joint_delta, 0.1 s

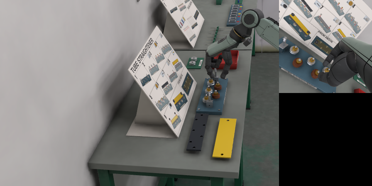R joints 16 -4 124 17 -83 -22, 521 -47 932, 5 1 -100, 98 17 5, 10, tips 20 36 149, 21 77 150, 8 53 90, -13 48 80. Torso joints 713. Base. Camera 35 1573 1749, 41 -79 -46, -91 -41 -11

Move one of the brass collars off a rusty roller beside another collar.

R499497494500509498499t500501499i500500500m500500499r500500501 B500500500
